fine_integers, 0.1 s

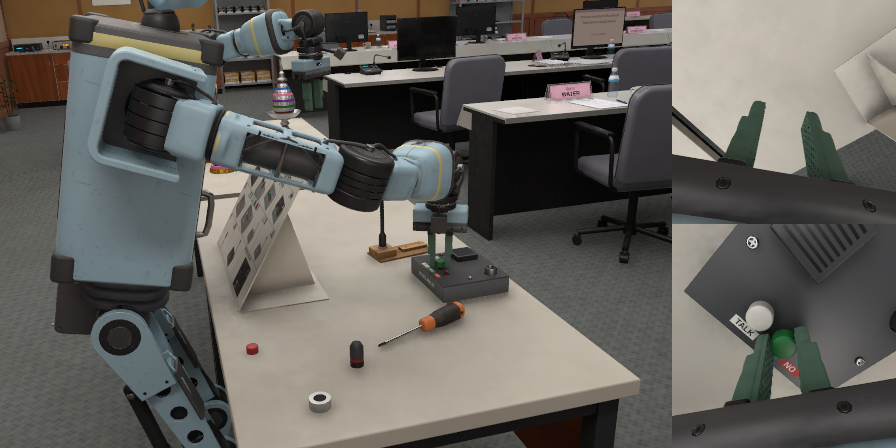R 565 -112 60, 0 0 -100, 88 -48 0, 21. L 421 402 332, 1 0 -100, -76 -65 -1, 34. Base. Camera 28 -1334 608, 23 92 -33, 97 -26 -4
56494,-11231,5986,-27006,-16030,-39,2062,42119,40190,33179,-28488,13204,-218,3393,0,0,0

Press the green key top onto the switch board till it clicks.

56502,-11237,4586,-26936,-15988,11,0,42219,40186,33122,-28491,13209,-200,3393,-8,1,0
